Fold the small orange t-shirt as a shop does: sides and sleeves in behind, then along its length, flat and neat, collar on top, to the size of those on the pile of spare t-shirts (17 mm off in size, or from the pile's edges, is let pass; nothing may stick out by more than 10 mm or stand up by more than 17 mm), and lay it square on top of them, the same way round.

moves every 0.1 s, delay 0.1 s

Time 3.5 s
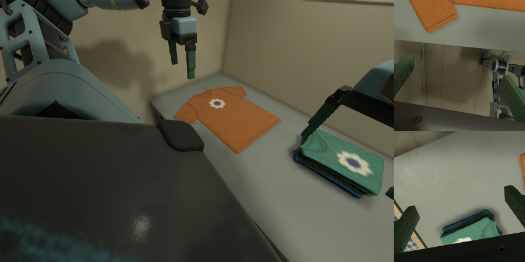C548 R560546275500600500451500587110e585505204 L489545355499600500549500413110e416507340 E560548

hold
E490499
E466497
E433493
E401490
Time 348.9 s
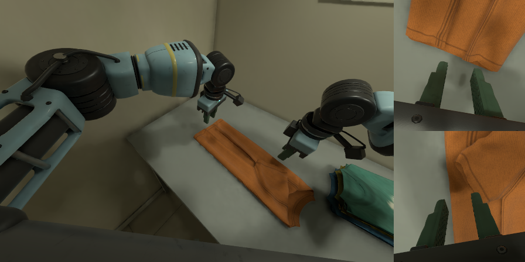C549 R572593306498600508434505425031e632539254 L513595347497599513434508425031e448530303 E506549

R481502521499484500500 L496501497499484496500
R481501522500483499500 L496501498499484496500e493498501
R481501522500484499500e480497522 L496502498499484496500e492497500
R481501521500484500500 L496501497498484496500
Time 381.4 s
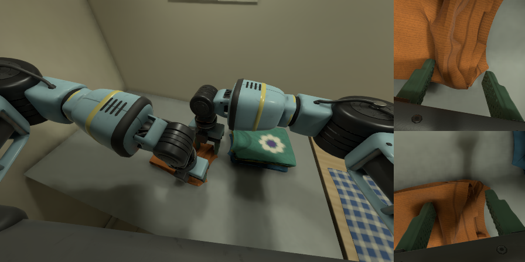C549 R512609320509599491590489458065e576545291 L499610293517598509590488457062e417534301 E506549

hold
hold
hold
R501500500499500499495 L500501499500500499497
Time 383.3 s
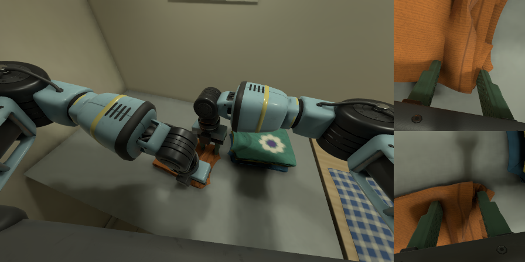C549 R515610319509599491589488457051e578546290 L500612291517598509590488457052e419535302 E506549

R503501499 L503501499
hold
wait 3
R500502500 L500502500
R500503500 L500504500
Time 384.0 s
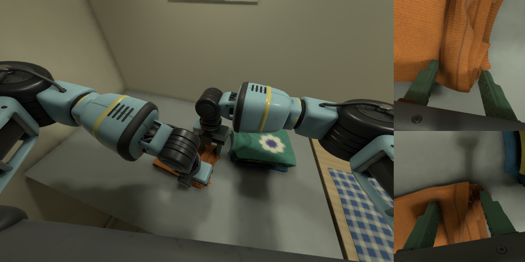C549 R516611319509599491589488457052e579546290 L501612291517598509590488457052e420535302 E506549

R501504500 L500505500
R501505500 L501506500
R501506500 L501507500
R501507500 L500508500
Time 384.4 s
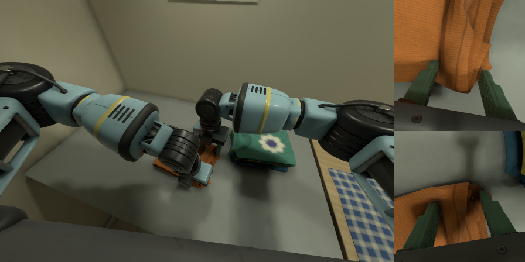C549 R516611319508599491590489457052e579547290 L501612291517598510590489457052e420535302 E506549

hold
hold
hold
R501506500499500498493 L501507500499500498492
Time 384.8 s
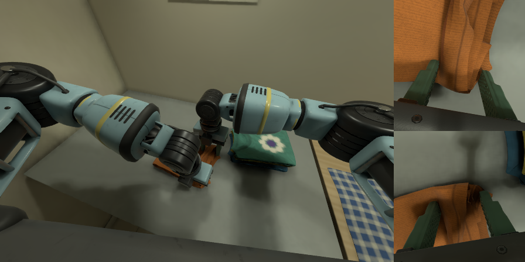C549 R515611320508599492590490457052e579547290 L501612291516598510590490457052e421536303 E506549

hold
hold
R502506499499500499497 L501507499
R502506500499500499490
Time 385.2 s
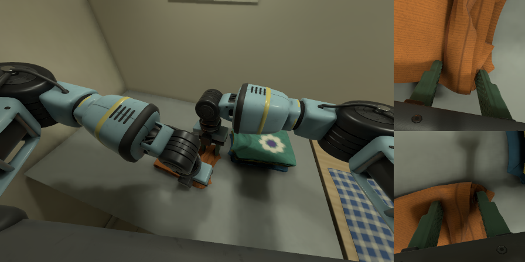C549 R515612320508599492590489457042e579547290 L501612291517598510590489457045e421536303 E506549

L501507499498500499497
R502506500499500498509 L501507500498500499509
hold
hold
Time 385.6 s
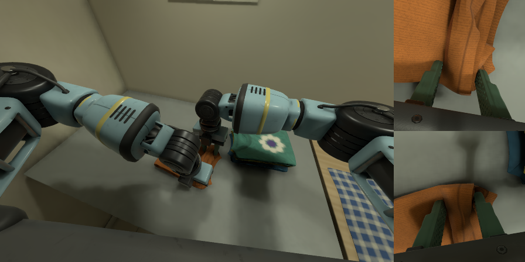C549 R515612320508599491590489457043e579547291 L501612291516598510590489457044e421536303 E506549

R501506500 L500507500
R501506500500500499490 L500507500499500498490
R501506500500500499490 L500507500499500498490
R501506500499500499500
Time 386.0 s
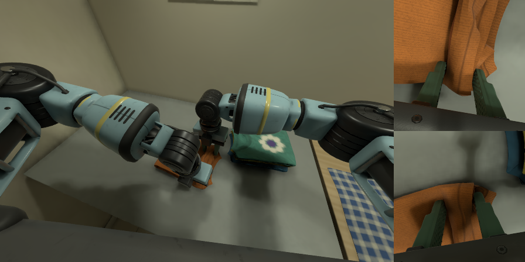C549 R515612319508599492590489457034e579547290 L501613291517598510590489457034e420536303 E506549

hold
R502506500499500499493 L501507499499500499492
hold
hold
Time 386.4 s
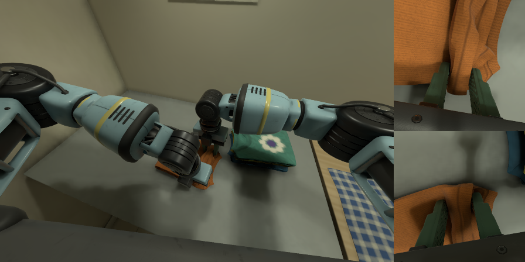C549 R515612319508599492590490457027e579547290 L501613291517598510590489457026e420536303 E506549

hold
R502505500499500498490 L501506499499500499492
R502505500499500498490
hold
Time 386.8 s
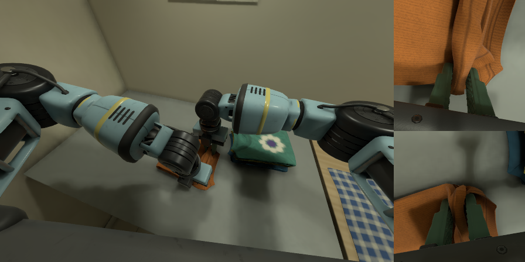C549 R515612319508599491590489457018e579547290 L501613291517598510590489457018e420536302 E506549

hold
R502505500500500499495 L501506500498500500494
hold
L501506500499500499500
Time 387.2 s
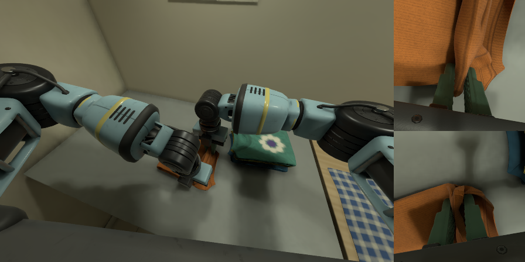C549 R515612319509599492590489457014e579547290 L501613291517598509590489457013e420536303 E506549

hold
R502505500499500500493 L501506500500500499493
R502505500499500500493 L501506500499500499493
L500505499499500500500
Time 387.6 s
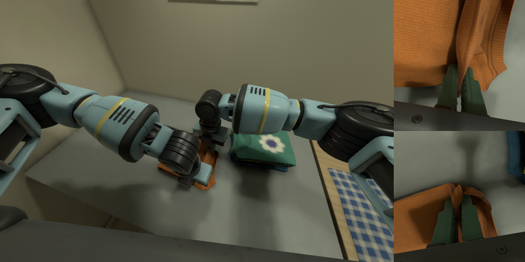C549 R515612319508599492590489457008e579547290 L501613291517598510590488457007e420536302 E506549

hold
hold
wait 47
R502503500500500499504 L501504500499500500506
R503501499500500500509 L502502499500500501511
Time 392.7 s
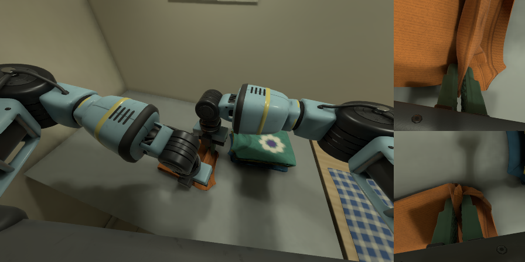C549 R515612319508599491590489457008e579547290 L501613291517598510590488457007e420536302 E506549

R504500499500500501500 L503500499
R504499499501500501511 L502500499500500501511
R504499498501500502500 L503500498501500502500
R504499498501500503512 L505500498501500503511e514495502
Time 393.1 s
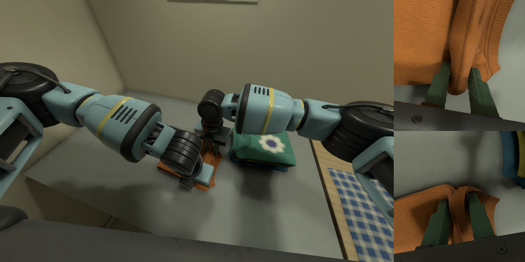C549 R516611319507599492590490457024e581547290 L502612290516598510590489457024e422536303 E506549

R506500498501500502500 L506500497501500502500e513494502
R507499498501500502514e511498497 L506500497501500502515e514497502
R507498497501500502500 L507499497501500502500
R507498497501500502505 L507499497501500502506
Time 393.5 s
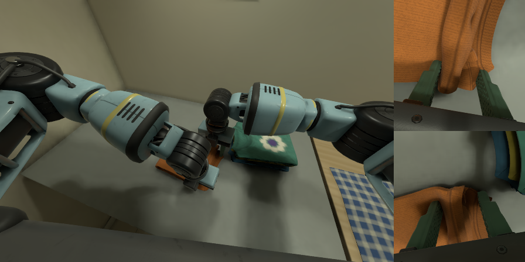C549 R519609317504600494590494457054e586546288 L505610289512599512590494457053e428532303 E506549

R506501496 L506500497
R505498498 L505497498
R503496498 L504496498
R503494499 L503494498
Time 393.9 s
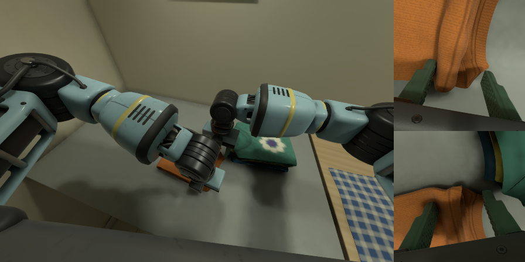C549 R522609316502600495590496457059e590546287 L507610288510599513590496457059e432532303 E506549

R502492499 L502492499
R501491500 L500491500
R499491500500500499500 L499491500499500499500
R499490500499500498497 L499490500499500498497
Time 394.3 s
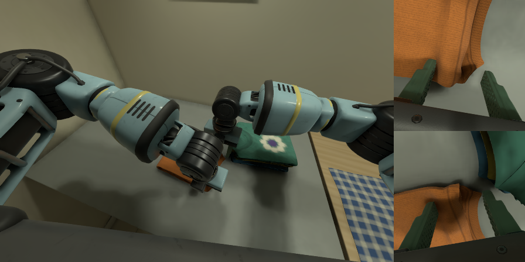C549 R522606316502600495590496457059e591544287 L508607287511599513590496457059e432531303 E506549

R498489500499500498500 L499489501499500498500
R498490501499500498500 L498489501499500498500
R499494501
L500498500
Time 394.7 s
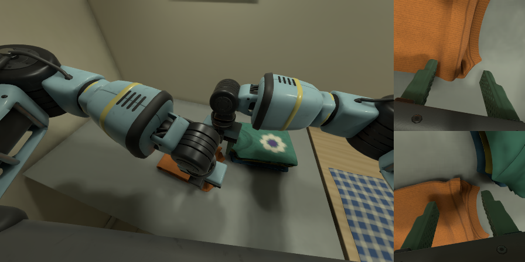C549 R522601316505600493590493457056e589542288 L507602288513598511590493457056e429529303 E506549

hold
R500500500
hold
hold
R500503500499500498497 L500503500499500499497
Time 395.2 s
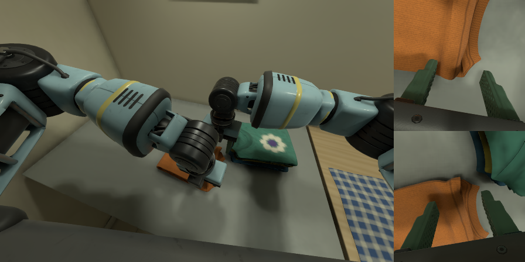C549 R522601316505600493590492457056e589541288 L507602288514598511590492457056e428529303 E506549

R500506500499500497500 L501506500498500497492
R500509500498500497495 L500509500498500497500
R500510500498500496492 L500510500497500497497
R500511500498500496500 L501511500497500497500
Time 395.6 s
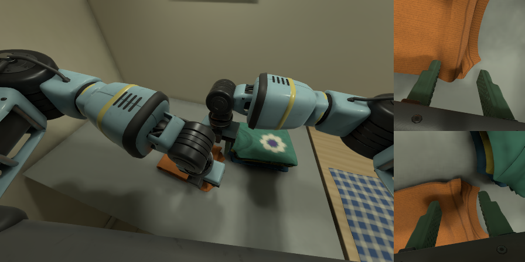C549 R522603316508599491590489457048e587542288 L508604288517598509590489457048e427531303 E506549

R499511500 L501511500498500497500
R500511500499500499500 L501510500e499504500
R500510500500500499500 L500510500
R500509500 L500509500
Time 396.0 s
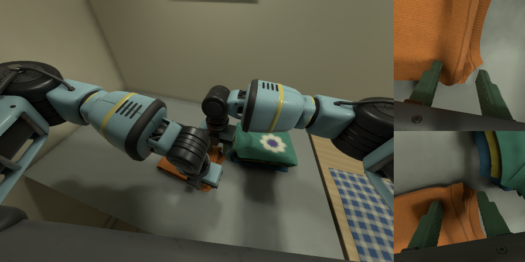C549 R522608316512599489589484458045e584545289 L508609287520598506589484457045e425535303 E506549

R500509500 L500509500
R500507500 L500507500
R500507500 L500507500
L500508500
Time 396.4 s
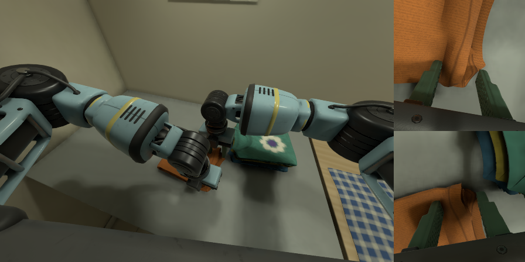C549 R522611317513599490589484457044e583546290 L508612288520598506589484457045e425537303 E506549

hold
hold
L500507500
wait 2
R501506500499500499496 L500507500498500498495
R501506500498500498500
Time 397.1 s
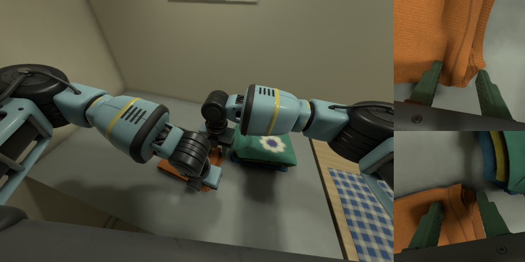C549 R521611317512599490589485457044e584547290 L508612288519598507589485457045e426537304 E506549

R501506500498500498492 L500507500498500498493
R502506499498500497500 L500507500498500497500
R502506499498500497496 L501507500498500497496
R502506499498500496500 L501507500498500497500
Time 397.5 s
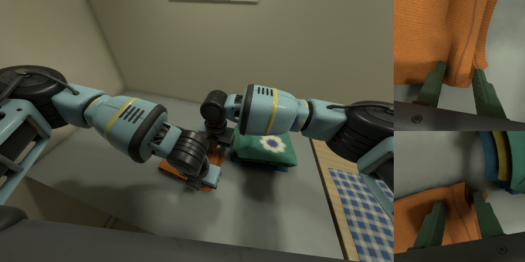C549 R521611317513599489589484457036e583547290 L508612288521598506589483458036e424537303 E506549

R503506499498500496495 L501507499498500496496
R503506499497500496500 L501507499498500496500
R503506499497500496500 L501507499497500497500
hold
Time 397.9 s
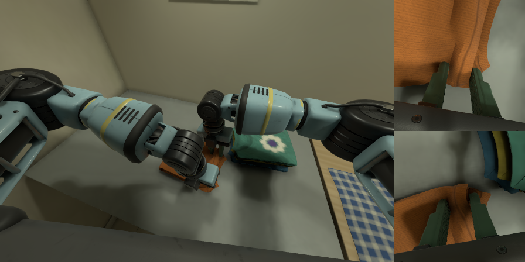C549 R521611317516598488588480458027e580546290 L508612288525597505588479458028e422538303 E506549

hold
hold
hold
R504505499499500499506 L503506498499500499505
R505503498500500500514 L504504498500500500513
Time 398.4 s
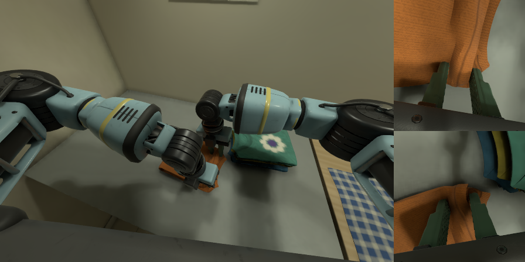C549 R521611317518597487588478458027e579546290 L508612288526597503588478458028e421539303 E506549

R505500498501500502500 L504501497500500502500
R504498499500500502508e508495499 L502498499500500502509
R503493499 L502493499
R502488499500500500506 L501489499500500500506
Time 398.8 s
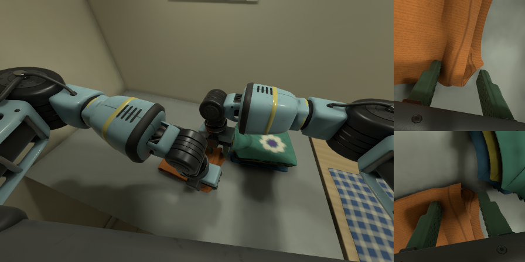C549 R523609316516598488589481458048e582545289 L509610287524597504588480458049e423537303 E506549

R501488500 L501489499e502489499
R500491500500500499503 L501491499
L499495501
R497500501 L497499501500500500503
